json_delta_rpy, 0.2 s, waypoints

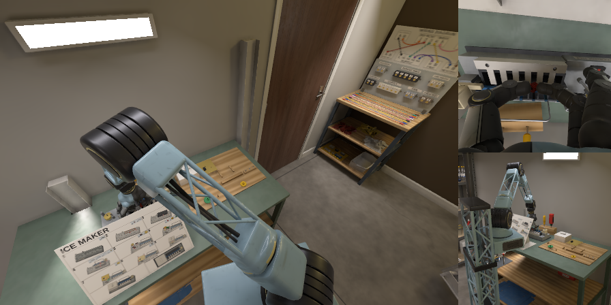R 596 524 84, 10 4 -99, -35 94 1, 9, tips 0 -19 158, 30 100 174, 0 13 160, -30 102 173. Base. Camera 20 184 928, 71 -17 -69, -24 -97 0

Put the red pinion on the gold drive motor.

{"arm": {"position": {"x": -9.0, "y": -20.8, "z": 34.7}, "rotation": {"roll": -0.6, "pitch": -0.4, "yaw": -0.5}, "grip": 0.00, "thumb": {"thumb_x": 0.0, "thumb_y": 2.8, "thumb_z": -1.3}, "index": {"index_x": 0.0, "index_y": 0.5, "index_z": -0.5}, "middle": {"middle_x": 0.0, "middle_y": -4.4, "middle_z": -2.5}, "ring": {"ring_x": 0.0, "ring_y": -0.4, "ring_z": 0.2}}}
